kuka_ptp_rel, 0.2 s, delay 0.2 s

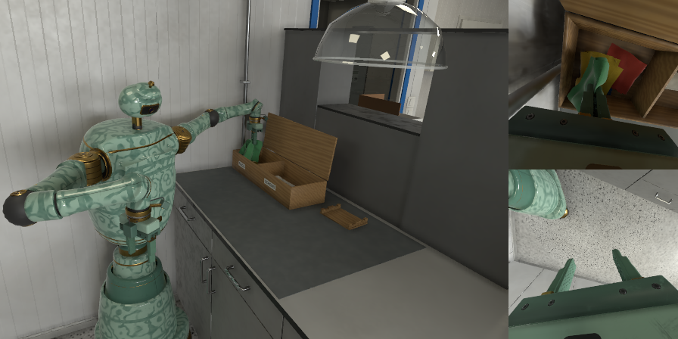R joints 98 70 -80 115 -128 123 -87, 424 -342 1040, -1 0 -100, 100 -1 -1, 68. L joints 65 105 -55 45 -128 121 -41, 158 807 1073, 0 1 -100, 85 -53 0, 3. Torso joints 316. Base. Camera 1119 -976 1644, -44 83 -34, 87 48 5

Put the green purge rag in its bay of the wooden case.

L: PTP_REL {A1 2.60, A2 0.23, A3 -4.23, A4 2.85, A5 2.41, A6 -2.65, A7 3.64}
L: GRIP(4.1)
